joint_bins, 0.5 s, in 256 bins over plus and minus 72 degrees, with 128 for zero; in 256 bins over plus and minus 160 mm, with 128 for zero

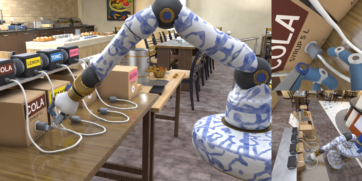R joints -26 50 -16 89 -58 -6 -109, 737 180 871, 69 15 -71, -69 -13 -71, 48, tips 0 29 102, 29 17 147, -29 17 147. Torso joints 513. Base. Camera 102 902 1252, 36 -89 -28, -93 -37 0

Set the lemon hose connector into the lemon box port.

108 109 103 158 140 120 126 87 128 128 128 128 128 128 128 128 128 128 128 128 128
